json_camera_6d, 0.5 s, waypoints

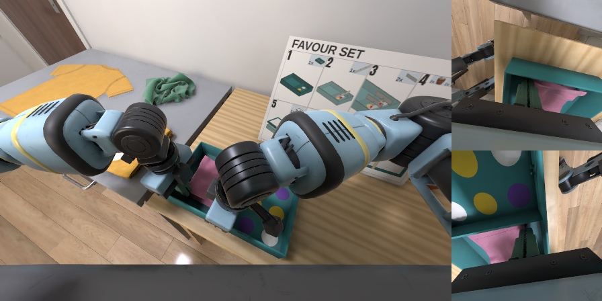R -9 142 397, -17 52 83, -43 72 -54, 3. L -104 103 426, 16 65 74, 44 -72 54, 2. Base. Head 0 53. Camera 431, 0 -60 -80
{"right": {"position": [-0.009, 0.142, 0.397], "rotation": [0.887, 0.451, -0.098, -0.428, 0.724, -0.542], "gripper": 0.003}, "left": {"position": [-0.104, 0.103, 0.426], "rotation": [-0.885, -0.236, 0.402, 0.436, -0.721, 0.538], "gripper": 0.002}, "base": [0.000, 0.000, 0.000], "head": [0.001, 0.929]}

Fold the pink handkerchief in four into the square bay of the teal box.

{"right": {"position": [-0.009, 0.142, 0.398], "rotation": [0.891, 0.443, -0.103, -0.423, 0.725, -0.543], "gripper": 0.020}, "left": {"position": [-0.105, 0.102, 0.426], "rotation": [-0.891, -0.228, 0.393, 0.425, -0.724, 0.543], "gripper": 0.020}, "base": [0.000, 0.000, 0.000], "head": [0.001, 0.928]}
